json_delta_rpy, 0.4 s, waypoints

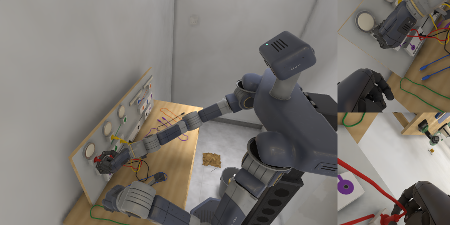R 686 206 258, 100 5 7, -2 94 -34, 1, tips 18 34 106, 19 56 110, 6 45 62, -10 43 56, -22 41 51. L 507 355 236, 3 4 -100, -87 50 0, 11, tips 17 -29 106, 18 -66 108, 6 -43 74, -10 -40 66, -22 -39 59. Base. Camera 302 626 878, 16 -79 -59, -98 -21 2

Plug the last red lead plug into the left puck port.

{"right": {"position": {"x": 9.3, "y": -4.4, "z": -1.0}, "rotation": {"roll": -0.2, "pitch": 0.1, "yaw": -0.4}, "thumb": {"thumb_x": 2.4, "thumb_y": 21.7, "thumb_z": -14.0}, "index": {"index_x": 4.7, "index_y": -22.9, "index_z": -17.4}, "middle": {"middle_x": 0.0, "middle_y": -0.7, "middle_z": 0.6}, "ring": {"ring_x": -0.1, "ring_y": 0.2, "ring_z": -0.1}, "little": {"little_x": 0.7, "little_y": -0.8, "little_z": 0.6}}, "left": {"position": {"x": 1.5, "y": -0.1, "z": -0.7}, "rotation": {"roll": 0.0, "pitch": 0.1, "yaw": 0.0}, "grip": 0.12, "thumb": {"thumb_x": 0.0, "thumb_y": 0.1, "thumb_z": 0.0}, "index": {"index_x": 0.0, "index_y": 0.1, "index_z": 0.0}, "middle": {"middle_x": 0.0, "middle_y": -0.1, "middle_z": -0.3}, "ring": {"ring_x": -0.1, "ring_y": -0.2, "ring_z": -0.1}, "little": {"little_x": 0.7, "little_y": 0.1, "little_z": -0.8}}, "base": {"forward": 0.3, "left": 0.0, "turn_left": 0.0}}
